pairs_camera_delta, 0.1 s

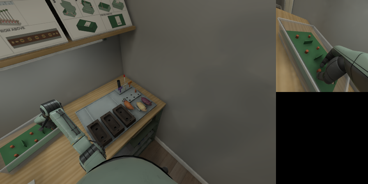R -592 240 722, -3 70 71, -98 -15 10, 9, tips 20 36 148, 21 76 150, 8 53 81, -14 51 73. Base. Camera 748, 0 -70 -71

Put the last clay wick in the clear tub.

position x=+8 y=-22 z=-15 rotation rx=+0.3 ry=+0.1 rz=+0.2 grip=+2 thumb thumb_x=+0 thumb_y=-2 thumb_z=+0 index index_x=+0 index_y=+1 index_z=+0 middle middle_x=+0 middle_y=+0 middle_z=+6 ring ring_x=+1 ring_y=-2 ring_z=+5 | base forward=+0 left=+0 turn_left=+0.0
